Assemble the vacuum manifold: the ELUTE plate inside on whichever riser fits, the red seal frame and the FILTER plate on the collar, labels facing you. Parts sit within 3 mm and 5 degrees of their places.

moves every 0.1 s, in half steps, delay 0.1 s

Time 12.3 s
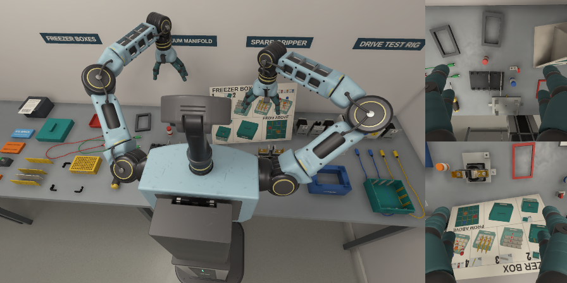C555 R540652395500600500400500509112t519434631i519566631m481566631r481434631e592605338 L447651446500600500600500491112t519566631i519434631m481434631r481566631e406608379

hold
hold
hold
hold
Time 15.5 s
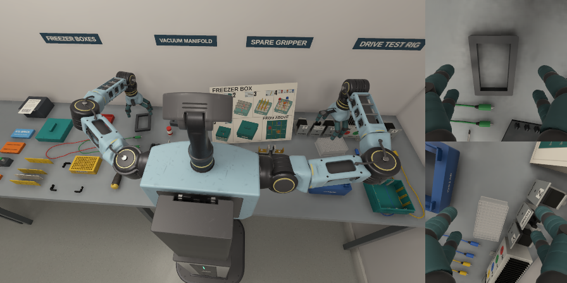C555 R625692400498600500474500596096t519444631i519556631m481556631r481444631e614644324 L391718452500600499599500514104t519560631i519440631m481440631r481559631e378643379

R580590501501536496500
R551584501501522496500
R526568499501512496500 L498500499
R511542498
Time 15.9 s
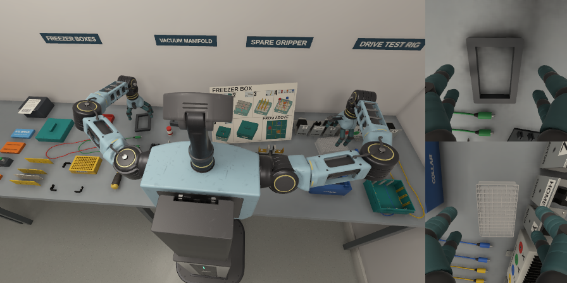C555 R638706400499600500492500600096t519444631i519557631m481557631r481443631e614642327 L390722452500600499599500514104t519560631i519440631m481440631r481559631e379645379

R503520497501502498500
hold
hold
hold
hold
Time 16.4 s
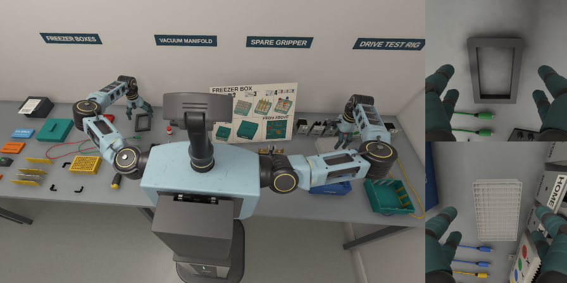C555 R639710400500600500494500600096t519444631i519557631m481557631r481443631e614642328 L390722452500600500599500513104t519560631i519440631m481440631r481559631e379645380

hold
R497496497
L499498496
hold
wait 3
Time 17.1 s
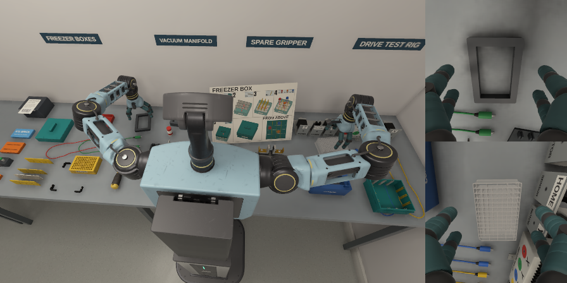C555 R638710400500600500494500600096t519444631i519557631m481557631r481443631e614642328 L390722452500600500599500514104t519560631i519440631m481440631r481559631e378645379

L497514497
L497530497502500501500
L497544497
L497550497
L499546497
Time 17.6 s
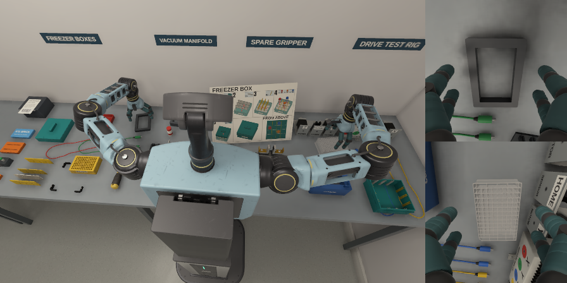C555 R638710400500600500494500600096t519444631i519557631m481557631r481443631e614642328 L390725452500600500599500514104t519560631i519440631m481440631r481559631e379646380

L499540497t500493500i500506500m500506500r500493500
L501526498t500487500i500512500m500512500r500487500
L499516497t500488500
L499506497t500495500i500511500m500511500r500495500
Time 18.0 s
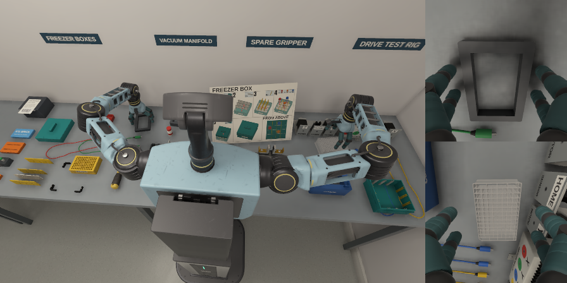C555 R638710400500600500494500600096t519444631i519557631m481557631r481443631e614642328 L390732452500600500599500514093t519554631i519445631m481445631r481554631e380649381

Lt500499500i500504500m500504500r500495500
Lt500495501i500504501m500504501r500494501
Lt500489501i500511501m500511501r500484501
Lt500484500i500520500m500520500r500477500
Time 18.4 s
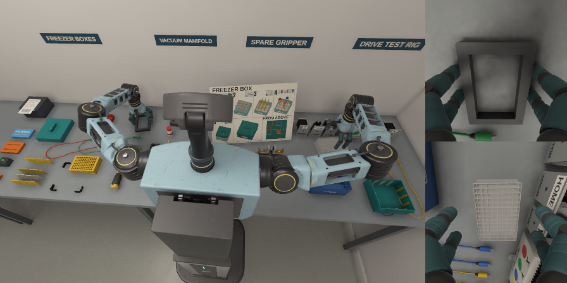C555 R638710400500600500494500600096t519444631i519557631m481557631r481443631e614642328 L390733452500600500599500513082t519548631i519450631m481450631r481549631e380649381

Lt500485500i500523500m500523500r500477499
R497506497 L499488497
R496524501 L499462497i500524500r500479499
R496540501 L499428497
R496552501 L501392498e488458481
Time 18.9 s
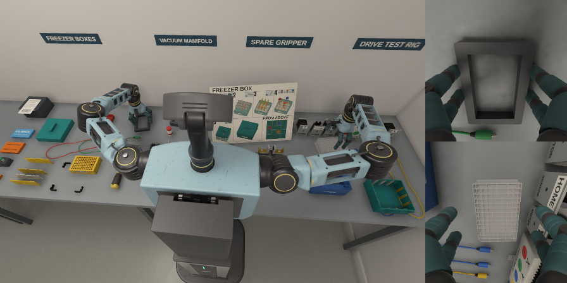C555 R638711400500600500494500600096t519444631i519557631m481557631r481443631e614642328 L390732452500600500599500514080t519546631i519450631m481451631r481547631e379649380

R498554499 L501382498e491456484
R499554497e498506518 L501392498e495462490
R499550497 L499424497e498476493
R499548497 L499458497e502488501
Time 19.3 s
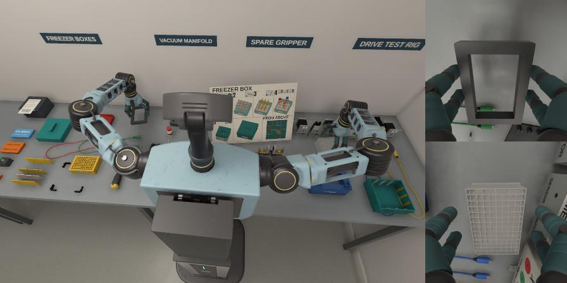C555 R638721401500600500494500600096t519444631i519557631m481557631r481443631e614642332 L390713452500600501599500513080t519546631i519450631m481451631r481547631e377641377

R499538497t500512500i500488500m500488500r500512500 Le503496503
R499524497
Rt500511500i500488500m500488500r500512500
Rt500502500i500496500m500496500r500504500
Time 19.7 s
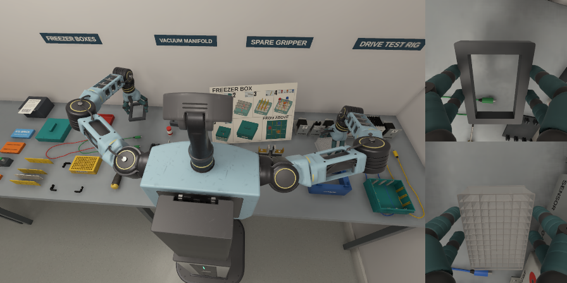C555 R638726401500600500494500600081t519452631i519549631m481549631r481451631e613643333 L390710452500600500599500513080t519546631i519450631m481451631r481547631e377641377

Rt500507501i500489501m500489501r500511501
Rt500512500i500480500m500480500r500519500
Rt500513500i500479500m500479500r500520500
hold
R499496497
R499480497
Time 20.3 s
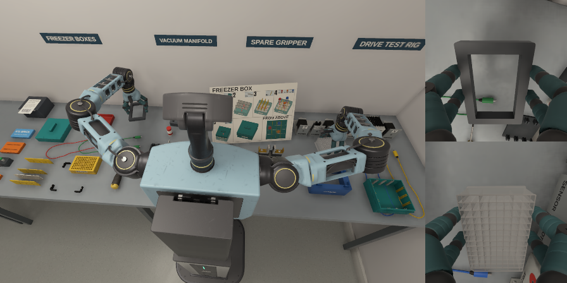C555 R638727401500600500494500600078t519453631i519547631m481547631r481453631e613643334 L390710452500600500599500514080t519546631i519450631m481451631r481547631e377641377

R499456497
R499420497
R499392496
R499368496
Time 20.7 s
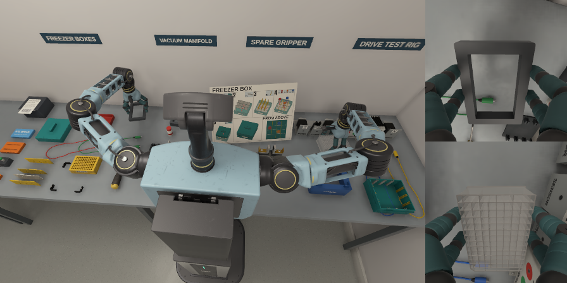C555 R638719401500600500494500600078t519453631i519547631m481547631r481453631e614643331 L390710452500600500599500514080t519546631i519450631m481451631r481547631e377641377

R499358496
R499358497 L498498499
R499368496
R498392495
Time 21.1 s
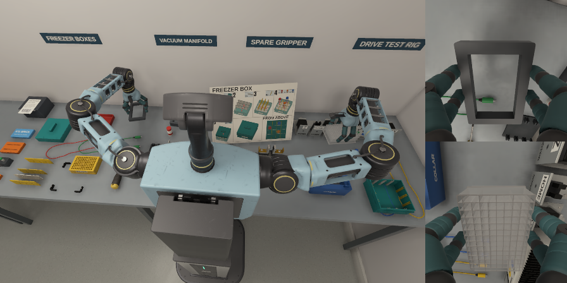C555 R638697401500600500494500600078t519453631i519547631m481547631r481453631e614641327 L390710452500600500599500514080t519546631i519450631m481451631r481547631e377641377

R498418495
R498450495
hold
hold
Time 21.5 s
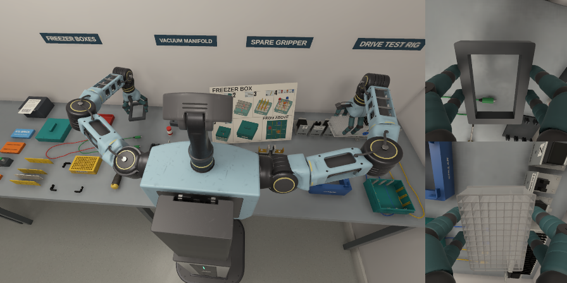C555 R638685400500600500494500600078t519453631i519547631m481547631r481453631e613637328 L390710452500600500599500514080t519546631i519450631m481451631r481547631e377641377

hold
hold
R499498497
B496504500
B489511500
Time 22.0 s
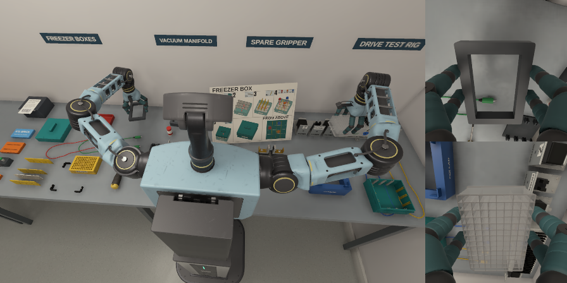C555 R638684400500600500494500600078t519453631i519547631m481547631r481453631e613636328 L390710452500600500599500514080t519546631i519450631m481451631r481547631e377641377

L498498495 B481520500
B473528500
B466535500
L495498496501500498500 B460540500
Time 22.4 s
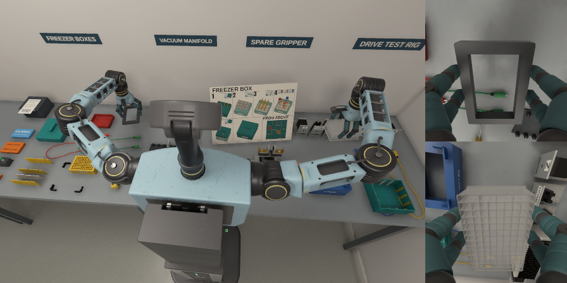C555 R629685393500600500494500600078t519453631i519547631m481547631r481453631e605636321 L380709444499600500599501514080t519546631i519450631m481451631r481547631e369641370

L499498497 B457544501
B454547501
B452549500
B451550500
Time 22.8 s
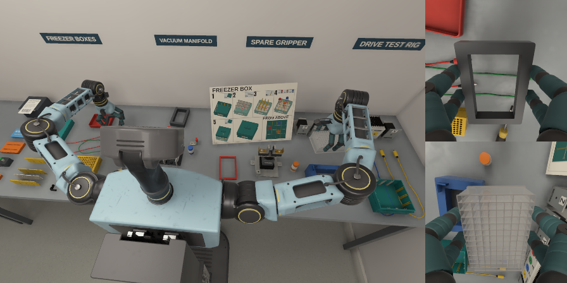C555 R608684376500600500494500600078t519453631i519547631m481547631r481453631e586636306 L360709427500600500599500514080t519546631i519450631m481451631r481547631e349641355

B452549500
B455546500
B459542500
B464536500
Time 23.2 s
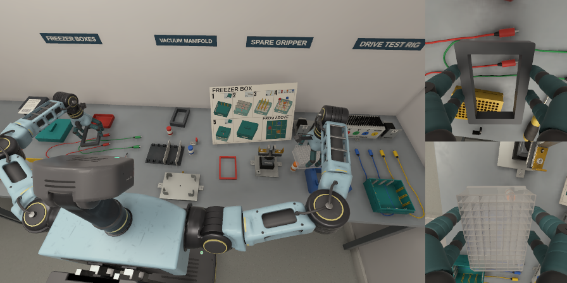C555 R586684358500600500494500600078t519453631i519547631m481547631r481453631e564636288 L338709409500600501599500514080t519546631i519450631m481451631r481547631e328641337

B470530500
B478523500
B486515501
B494506500
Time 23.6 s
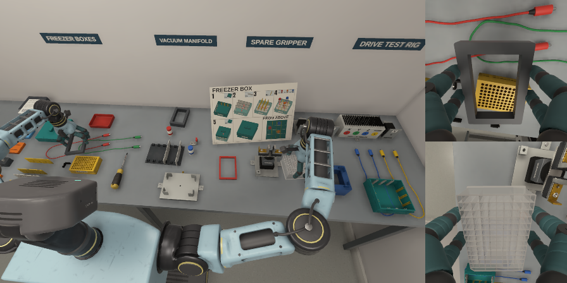C555 R573684348500600500494500600078t519453631i519547631m481547631r481453631e550636277 L325709399500600501599500514080t519546631i519450631m481451631r481547631e314641325

hold
hold
hold
hold
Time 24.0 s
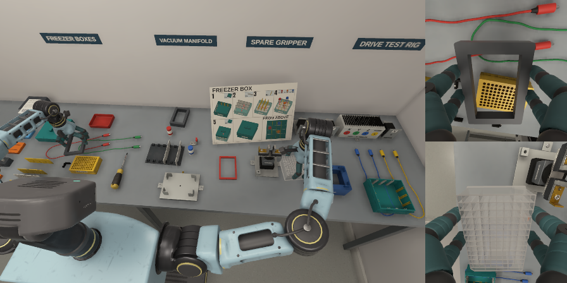C555 R573685348500600500494500600078t519453631i519547631m481547631r481453631e548636275 L325710399500600500599500514080t519546631i519450631m481451631r481547631e312641324

hold
hold
hold
hold
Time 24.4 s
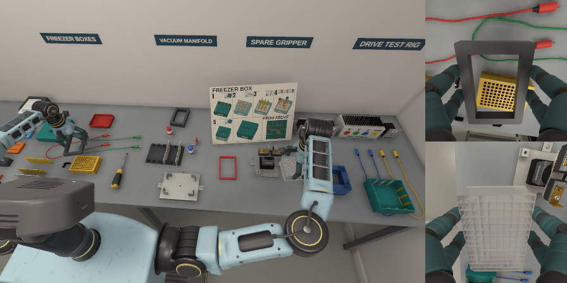C555 R573684348500600500494500600078t519453631i519547631m481547631r481453631e548636275 L325709399500600500599500514080t519546631i519450631m481451631r481547631e312641324

hold
hold
hold
L519498490
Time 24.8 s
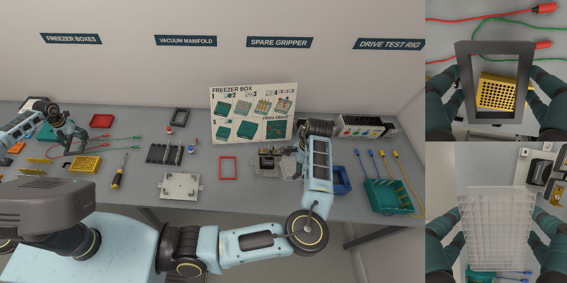C555 R573684348500600500494500600078t519453631i519547631m481547631r481453631e548636275 L325709399500600500599500514080t519546631i519450631m481451631r481547631e312641324

L545498482500504500500
L581498470500512500500
L609498458500522500500
L631498449500536500500
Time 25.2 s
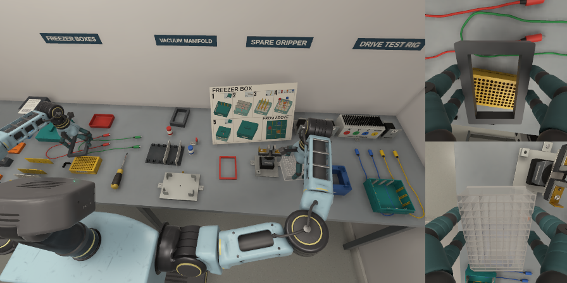C555 R573684348500600500494500600078t519453631i519547631m481547631r481453631e548636275 L333709396500600501599500510080t519546631i519450631m481451631r481547631e311640323

L643498445500548500500
L648498443498560499500e524484523
L651498441499568497500e532482530
L651498441499572497500e542480538
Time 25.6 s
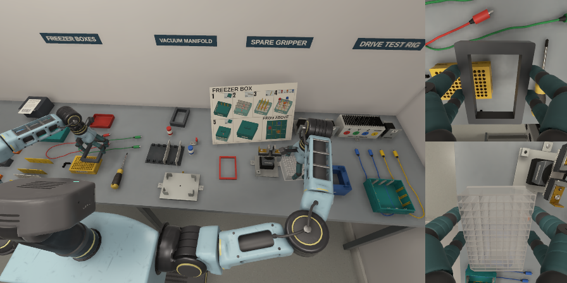C555 R573684348500600500494500600078t519453631i519547631m481547631r481453631e548636275 L355709387499600501599501484080t519546631i519450631m481451631r481547631e313639324

L651500441499572497500
L651500441498572499500
L651500440498572499500
L651498440498574499500
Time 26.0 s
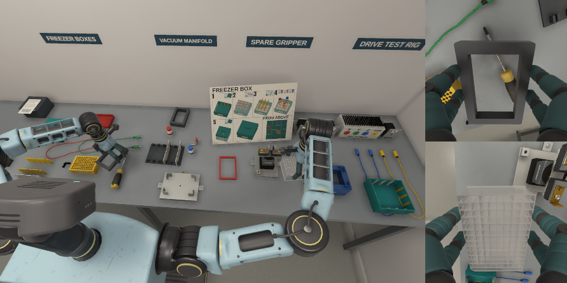C555 R573684348500600500494500600078t519453631i519547631m481547631r481453631e548636275 L380709378499600501585501447080t519546631i519450631m481451631r481547631e320636331

L651498441499574497500e589488553
L651498441499574497500
L651500441499572497500
L651500441499572497500
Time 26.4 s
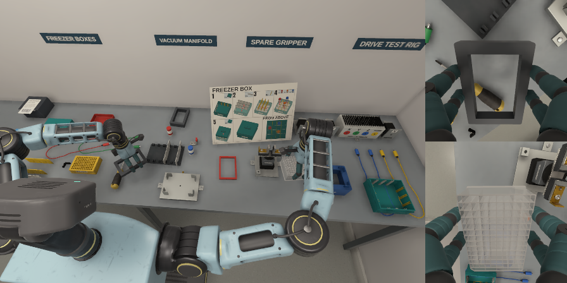C555 R573684348500600500494500600078t519453631i519547631m481547631r481453631e548636275 L404709369499600500556501417080t519546631i519450631m481451631r481547631e334634339

L651500440499572497500
L651498441501572498500
L649498441501568498500e633510520
L643500445501558498500e633510509
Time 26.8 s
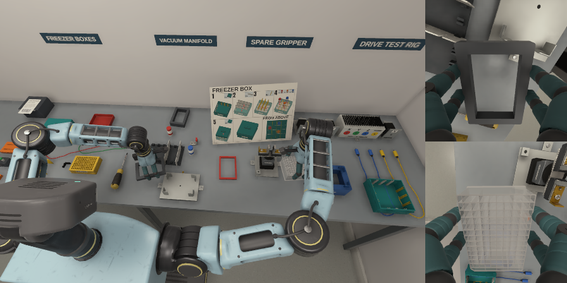C555 R573684348500600500494500600078t519453631i519547631m481547631r481453631e548636275 L428709360499600500520500402080t519546631i519450631m481451631r481547631e353635345

L632504447499546497500
L616516455499532497500
L597532460499520497500
L568544471501510498500
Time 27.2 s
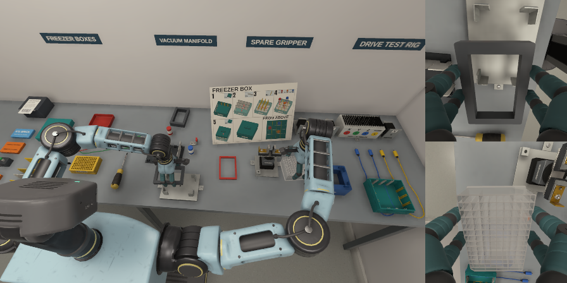C555 R573684348500600500494500600078t519453631i519547631m481547631r481453631e548636275 L449711352499600500495500400080t519546631i519450631m481451631r481547631e373637346

L538548482
L516536491
L504520495
hold
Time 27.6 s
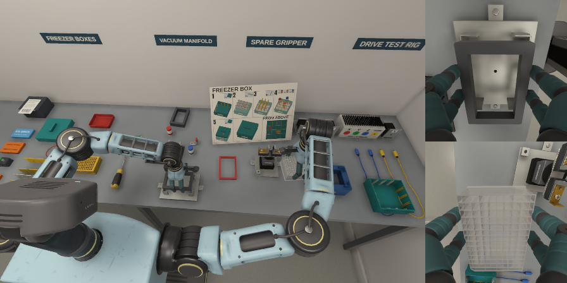C555 R573684348500600500494500600078t519453631i519547631m481547631r481453631e548636275 L456718349500600500492500400080t519546631i519450631m481451631r481547631e382642345

hold
hold
L499502497
L498506499500502500500
L498512499
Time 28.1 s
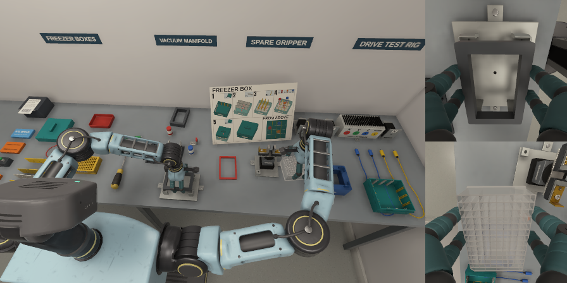C555 R573684348500600500494500600078t519453631i519547631m481547631r481453631e548636275 L456719349500600500492500400080t519546631i519450631m481451631r481547631e382642345

L498518499
L499522497
L497526497
L497528497
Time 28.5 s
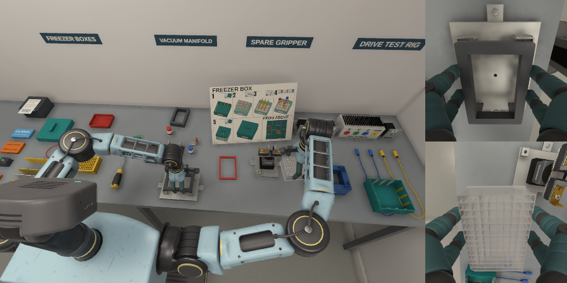C555 R573684348500600500494500600078t519453631i519547631m481547631r481453631e548636275 L457721349500600500491500400080t519546631i519450631m481451631r481547631e383644345

L497530497
L498530499
L498530499
L498524499
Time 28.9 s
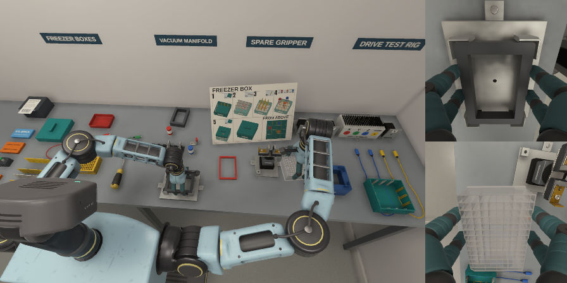C555 R573684348500600500494500600078t519453631i519547631m481547631r481453631e548636275 L457726349500600500491500400080t519546631i519450631m481451631r481547631e384646345

L499516497
hold
L497502497
hold
